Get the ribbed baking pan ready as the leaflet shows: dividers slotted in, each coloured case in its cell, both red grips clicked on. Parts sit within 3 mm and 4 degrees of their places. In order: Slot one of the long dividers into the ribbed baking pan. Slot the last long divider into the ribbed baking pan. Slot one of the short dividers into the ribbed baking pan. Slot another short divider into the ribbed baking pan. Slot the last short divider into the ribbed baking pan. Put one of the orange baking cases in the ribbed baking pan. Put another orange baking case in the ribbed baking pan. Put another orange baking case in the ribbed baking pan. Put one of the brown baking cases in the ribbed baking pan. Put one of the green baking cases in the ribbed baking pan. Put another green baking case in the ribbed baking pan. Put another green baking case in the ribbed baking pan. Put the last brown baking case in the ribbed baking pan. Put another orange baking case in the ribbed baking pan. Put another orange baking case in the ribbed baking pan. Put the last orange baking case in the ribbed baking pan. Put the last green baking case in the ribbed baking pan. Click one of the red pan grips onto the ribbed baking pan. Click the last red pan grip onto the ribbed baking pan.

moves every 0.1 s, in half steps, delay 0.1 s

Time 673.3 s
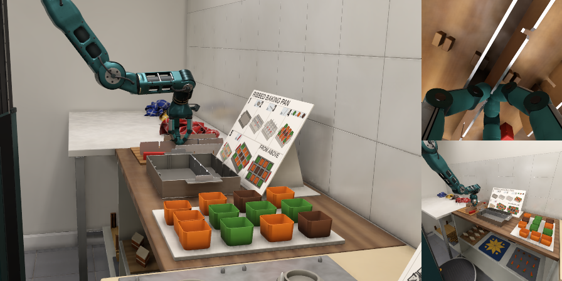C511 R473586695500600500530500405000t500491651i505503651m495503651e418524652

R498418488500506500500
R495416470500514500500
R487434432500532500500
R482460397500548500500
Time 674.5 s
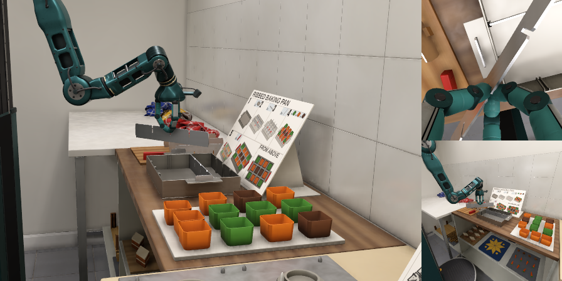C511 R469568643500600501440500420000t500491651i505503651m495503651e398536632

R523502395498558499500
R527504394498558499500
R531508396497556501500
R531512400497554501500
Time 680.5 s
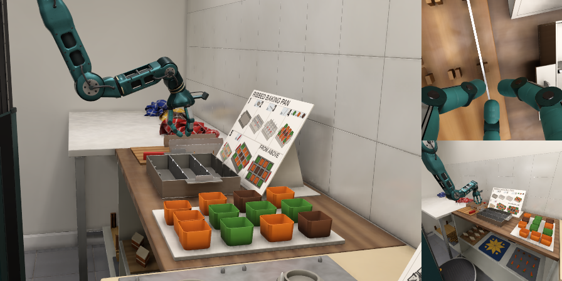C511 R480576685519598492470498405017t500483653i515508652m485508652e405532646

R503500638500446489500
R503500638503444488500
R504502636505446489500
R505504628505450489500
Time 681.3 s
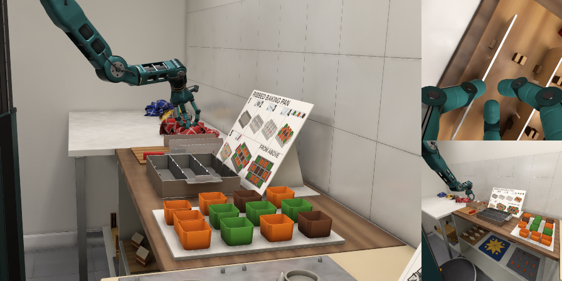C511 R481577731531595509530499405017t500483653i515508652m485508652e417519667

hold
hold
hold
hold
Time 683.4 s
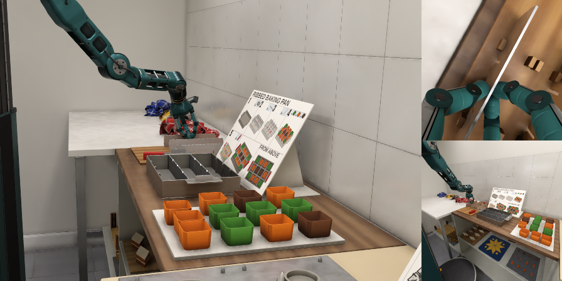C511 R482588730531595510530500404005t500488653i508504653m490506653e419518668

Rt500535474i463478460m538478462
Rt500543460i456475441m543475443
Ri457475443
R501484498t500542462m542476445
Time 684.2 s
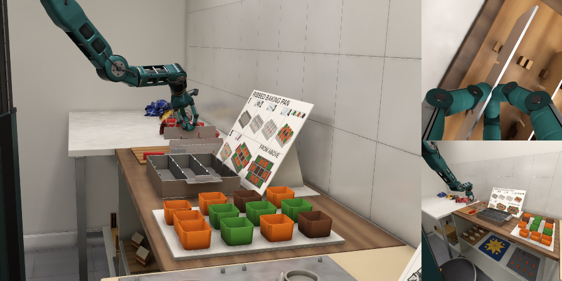C511 R482576729531594510530500405000t500490652i505503651m495503650e417520666

R501446416
R501470379
R501486364499502502500
R501496364
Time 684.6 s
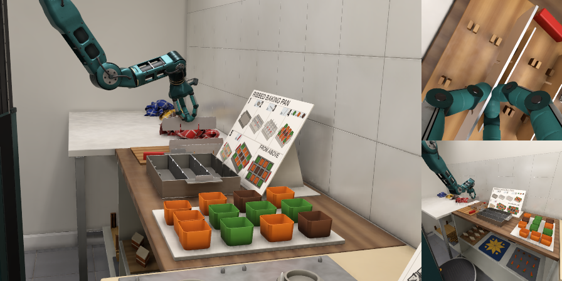C511 R482568708531594510529500404000t500490652i505503651m495503650e412527654

R501502364
R500502366
R500502366500502500500
R503502364
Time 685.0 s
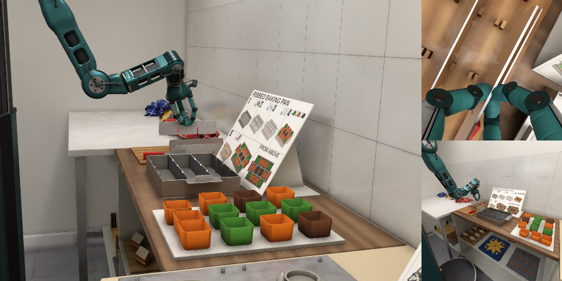C511 R482568680531594510528500404000t500490652i505503650m495503650e407532642

R503502363
R501500364
R500502366
R501506368
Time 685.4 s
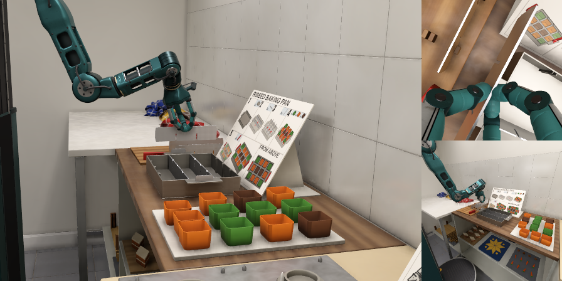C511 R482568652531594510528501404000t500490652i505503650m495503650e405533632

R503512373497502501500
R501518394
R501524425
R501522457
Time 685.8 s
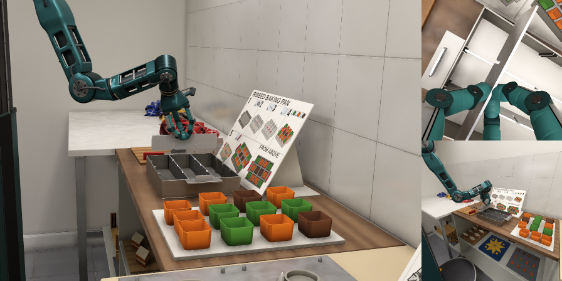C511 R482572630531595509527500404000t500490652i505503650m495503650e406532625

R501512483
hold
hold
hold
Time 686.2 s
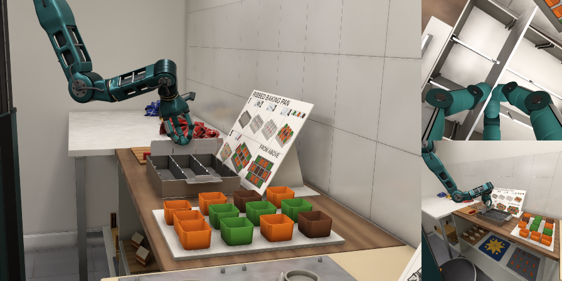C511 R482574628531595509527500404000t500490652i505503650m495503650e407532624

R500506500497502497500t500538469i460477452m539478454
R500516500496502494500t500534474i464479460m535480462
R499526502t500530479i468481468m531482470
R499532502t500528482i470483473m529483474
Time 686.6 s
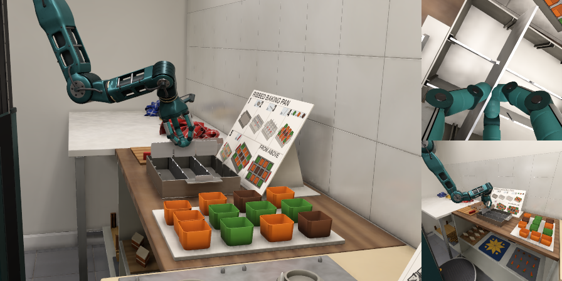C511 R482577628533594507527497404000t500490652i505503651m495503650e405533625

R499542502t500526483i472484475m527484476
R500552500t500525484i473485477m526485478
R500554500t500524485i474485478m525486480
R498546499i475486479m524486480
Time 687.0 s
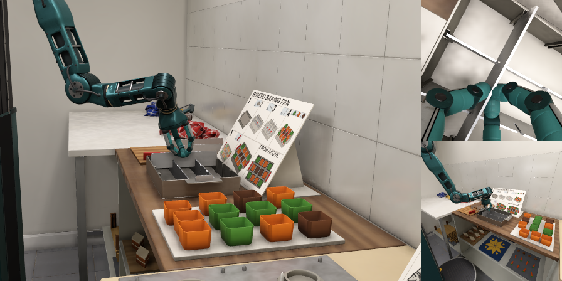C511 R482586628533594507527497404000t500490652i505503651m495503650e404533625

R498528499t500523486i476486480m523486481
hold
Rm522487482
hold
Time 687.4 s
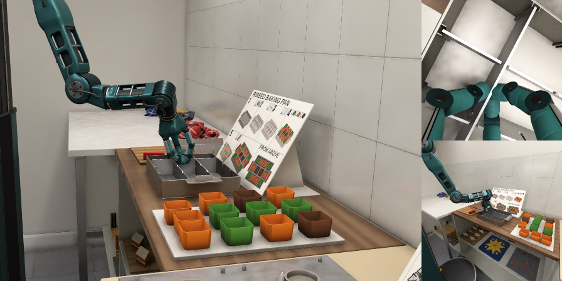C511 R482589628534594506527497404000t500490652i505503651m495503650e404533625

R498508499t500522487i476486481
R498514499
R496520498i477487481m522487483
R496522498
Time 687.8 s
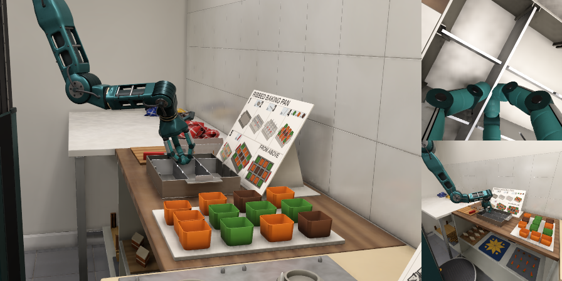C511 R482589628534594506527497404000t500489652i505503651m495503650e404533625

hold
R498512499
R497504501
R496502498
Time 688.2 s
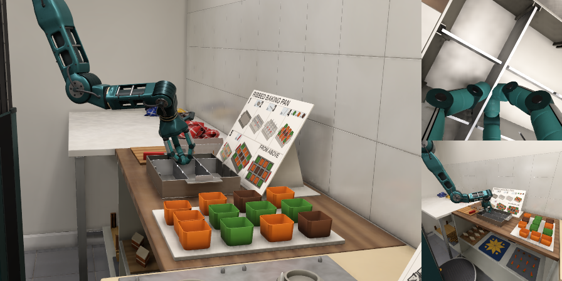C511 R482590628533594506527497404000t500489652i506503651m495503650e404533625

hold
hold
Rt500517491i482489487m517490488
Rt500506497i493496496m506497496
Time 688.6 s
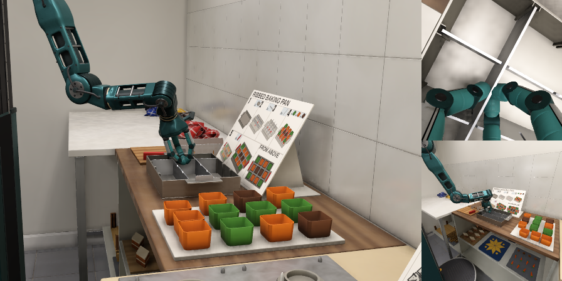C511 R482589628534594507527497404000t500489653i506503651m495503651e404533625

Rt500499500i501500500m499500500
Rm499501500
Rt500499499i501501499m498501499
R496504500t500499499i501500499m497502500
Rt500496499i504503499m493504500
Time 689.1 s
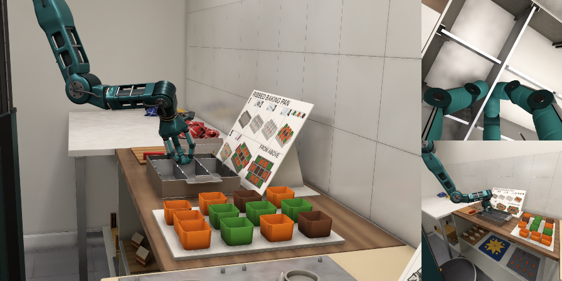C511 R482589628534594506527497404003t500486653i509505652m495503650e404533625

Rt500495500i505503500m490506502
Rt500497500m488507503
Rt500500501i503502501m486508505
R492500499t500501500m485508505
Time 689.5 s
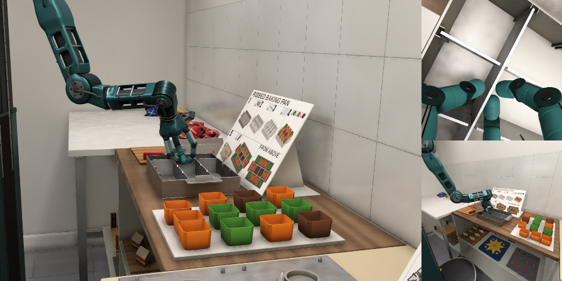C511 R483589629534594506527497404011t500482652i513508652m493504649e404533625

R492478499t500501500m485509506
R491454505501504503500m485509506
R498440540500516504500m487507504
R507440581499528508500m501500500
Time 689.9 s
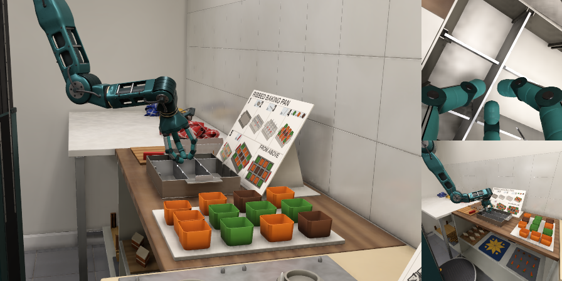C511 R482583629533594506524497403022t500483653i514508652m479512655e403534626

R511458613499540513500m507496498
R512476626500544515500m508495498
R512490631502546516500
R513496629505546515500
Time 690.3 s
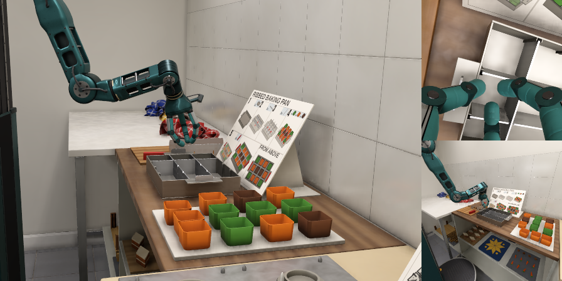C511 R484576649526597498501497400019t500483653i514508652m483510653e405534633

R512500626506548516500
R512500626507548514500
R512500626507546514500
R512500626510546513500
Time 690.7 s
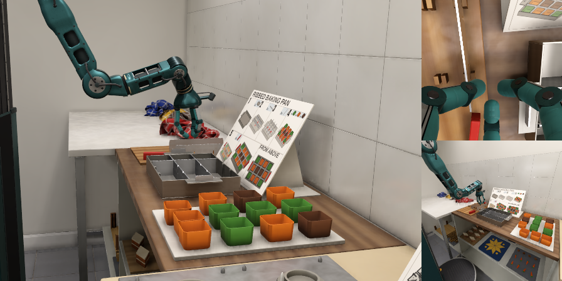C511 R486576678512599494464499407017t500483653i514508652m485509653e413529647

R512502622510544513500
R510502610509542510500
R507502587508532508500
R505504561507522505500
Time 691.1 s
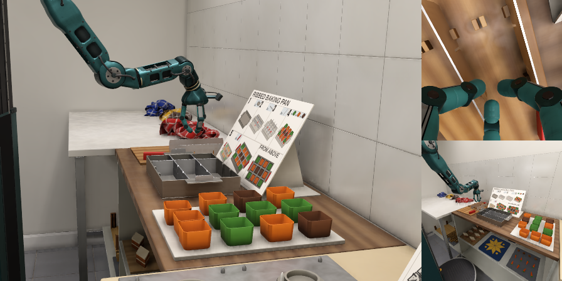C511 R489576703502600497438499421017t500483653i514508652m485509653e420521659

R503504529506512502500
R501500509
hold
hold
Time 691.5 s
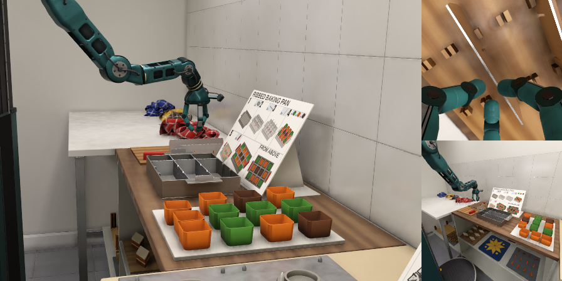C511 R489576709500600500432500426017t500483653i514508652m485509653e421520661

hold
hold
R501522503
R500538504500502500500
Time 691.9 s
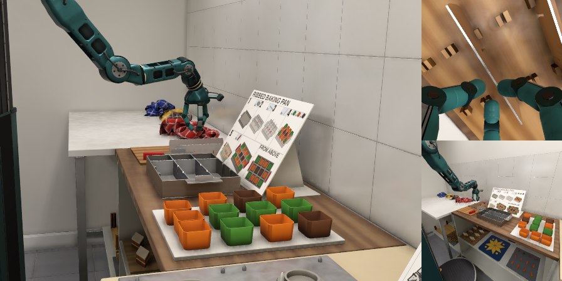C511 R489577709500600500433500426017t500483653i514508652m485509653e421520661

R498538504
R499524502
R500528500
R500534500
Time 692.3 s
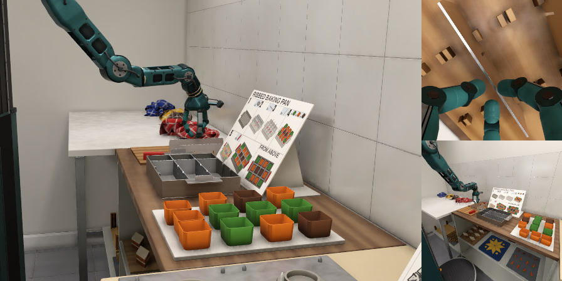C511 R489584709500600500432500427017t500483653i514508652m485509653e421519662

R501526498
hold
hold
R498500499
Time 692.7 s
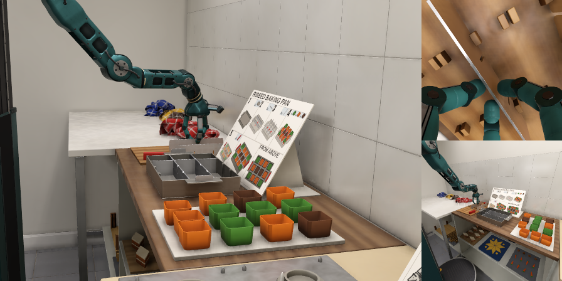C511 R489588709500600500432500427017t500483653i514508652m485509653e422519662

Rt500503500i498499501m503498500
Rt500505500i496498501m505497500
Rt500505500m505497500
Rt500505500i494497500m506497500
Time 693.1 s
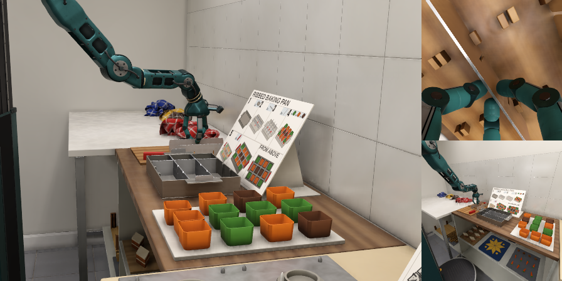C511 R489588709500600500432500427009t500487653i512507653m489507653e422519662

Rt500505500i494497499m506497499
Rt500506500i498499499m506497499
Rt500506499m501499499
Rt500517489i476486483m522487484
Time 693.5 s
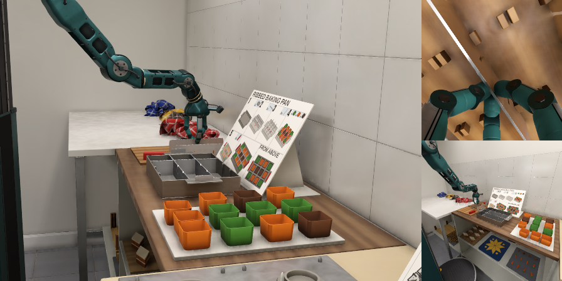C511 R489588709500600500432500427003t500492653i511506654m492504653e422519662

Rt500531474i458476459m538478460
Rt500539461i452472437m545474439
R499494502t500538463
R499472502i453473439m543475441
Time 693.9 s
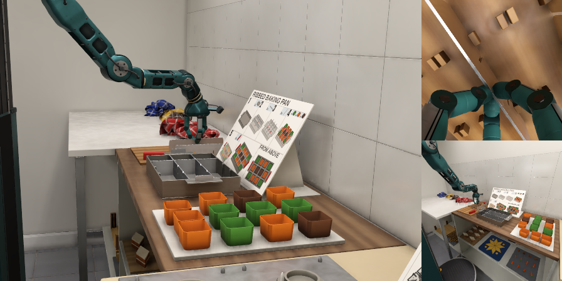C511 R489588709500600500432500427000t500495651i509505652m495503651e422519662

R499444502
R500424496t500537465
R497418481
R490434442m543475442
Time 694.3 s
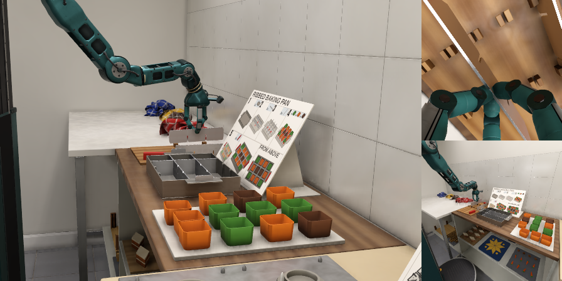C511 R489574708500600501432501427000t500495650i509505652m495503651e420521660

R481456401
R474478376
R474490370
R477498369497502501500
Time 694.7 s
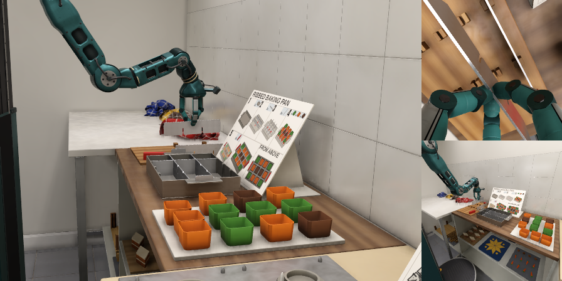C511 R484568685501600501432501427000t500495650i509505652m495503651e413528648

R479502370
R485502370
R492502369
R501500368
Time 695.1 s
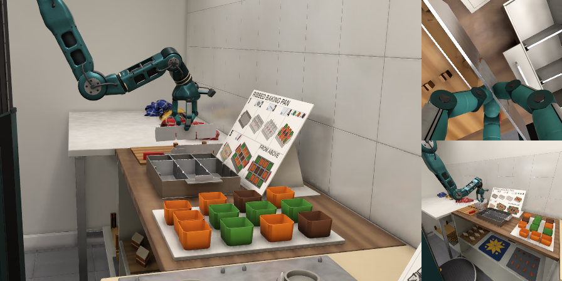C511 R481568662501600500431500427000t500495650i509505652m495503651e408532640

R505502368499502502500
R514502369
R519504371
R522508379
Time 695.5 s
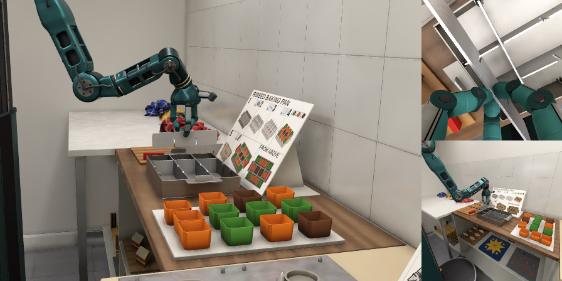C511 R483568631500600500430500428000t500495650i509505652m495503651e409532628

R523514388
R518520414
R511522444
R505516474
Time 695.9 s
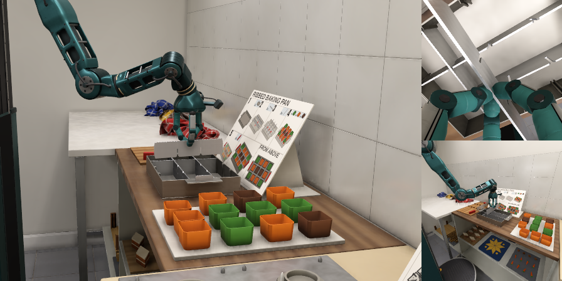C511 R486572613500600500431500428000t500495650i509505652m495503651e413529620

hold
hold
hold
hold
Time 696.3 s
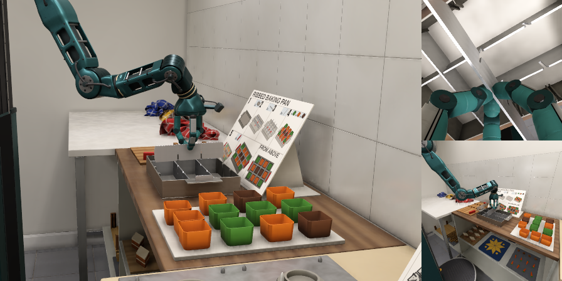C511 R487573612500600500430500428000t500495650i509505652m495503651e413529620

R502506501500504500500t500536467i454474443m542476445
R504516500t500532473i457475453m539477455
R502526501499504502500t500528479i461478462m535480464
R502532501t500525482i464479468m532481470
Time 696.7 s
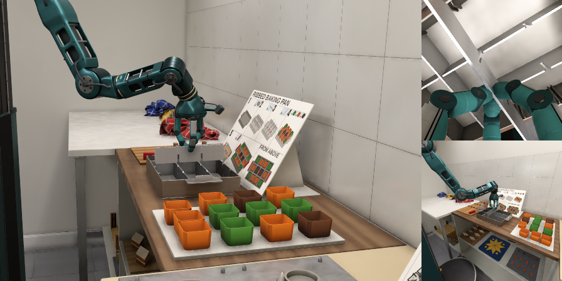C511 R487576612499600500429499430000t500495651i509505652m495503651e413529620

R500544500t500523484i466481471m530483473
R500552500t500522485i468481473m529484475
R498552499t500521486i469482475m527484477
R500544500t500520487i470483476m526485478
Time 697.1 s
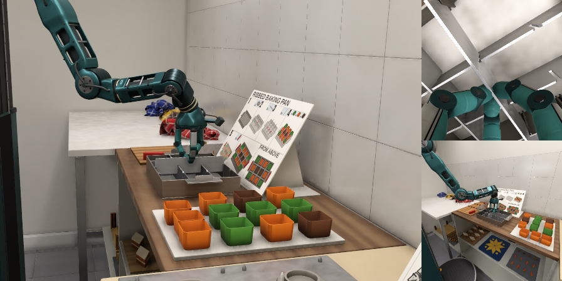C511 R487586612499600500429499430000t500494651i509505653m495503651e413529621

R500528500t500519487i470483477
Ri471483477m525485479
R500500500t500519488
Ri471483478m525486480
Rt500518488i472484478m524486480
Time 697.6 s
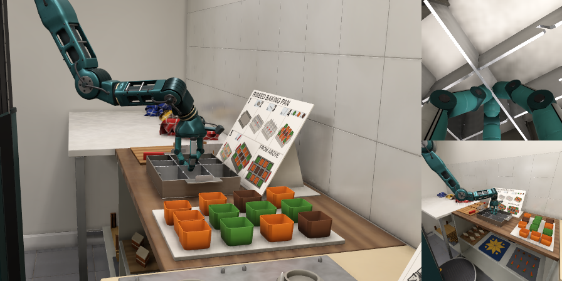C511 R487590612499600499429499430000t500494651i509505653m495503651e413529621

Rt500512492i479488485m517490487
Rt500499498i493496494m503498496
Rt500491501i504502499m492505501
Rt500490502i505503500m491505502
Rt500491502i505503500m490505502
Rt500496501m495503501
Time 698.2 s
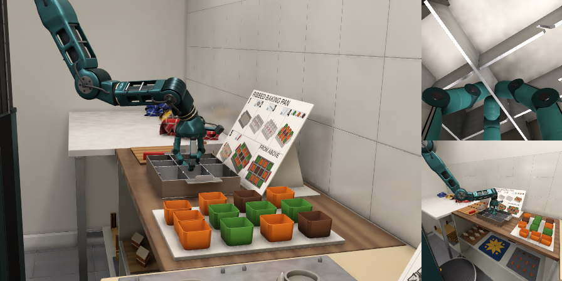C511 R487590612499600499429499430010t500486652i512507652m489506652e412529621

Rt500499500i501501500m499501500
R500496500t500501500
R501472503
R502446512
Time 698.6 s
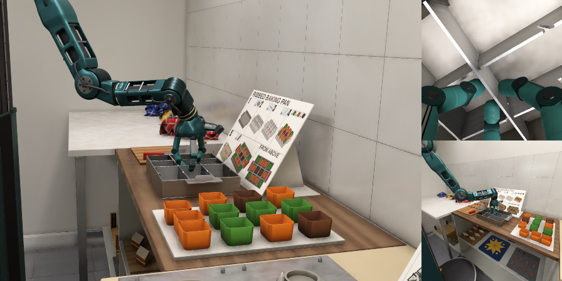C511 R487589612499600499429499430018t500483653i515509652m485509653e412529621

R505436550500498500500
R509444593
R514464623500498500500
R516482632500498500500
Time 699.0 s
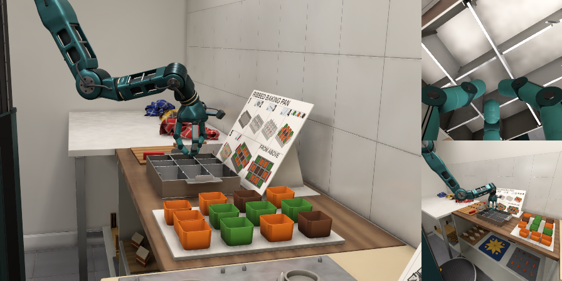C511 R489577625499600499429499429017t500483653i515509652m485509652e413530627

R517494635
R518496633503496499500
R517500635
R517500635
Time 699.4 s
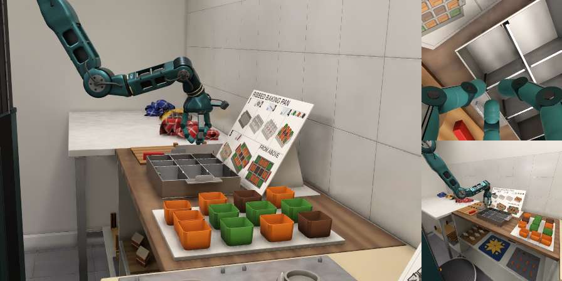C511 R492576652499600500431499428017t500483653i515509652m485509652e416528637

R517502631501498498500
R514502621
R512504596501498498500
R509504567
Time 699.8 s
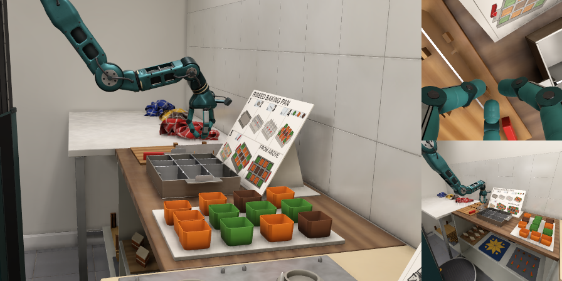C511 R496576679500600499432500427017t500483653i515509652m485509652e421524648

R503502534
hold
hold
hold
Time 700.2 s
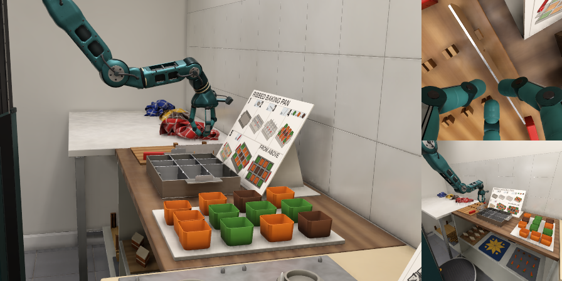C511 R497576685500600500432500427017t500483653i515509652m485509652e422522650

hold
R501520498
R502538496500498500500
R499538497
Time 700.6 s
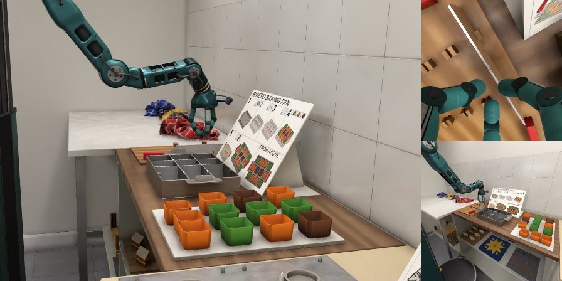C511 R497579685501600500432500427017t500483653i515509652m485509652e422523650

R500526500
R500528500
R500534500
R500526500
